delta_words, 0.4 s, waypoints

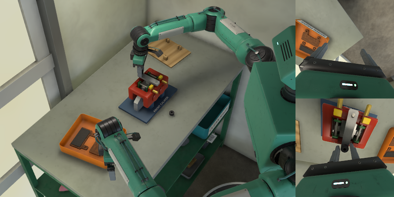R -33 1246 1287, 0 100 0, -21 0 -98, 33. L -128 1213 761, 0 100 0, 3 0 -100, 110. Base. Camera 1415, 0 74 67, 100 0 0

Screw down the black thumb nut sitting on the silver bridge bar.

R ccw 52 L right 0 tipaway 0 B500500500
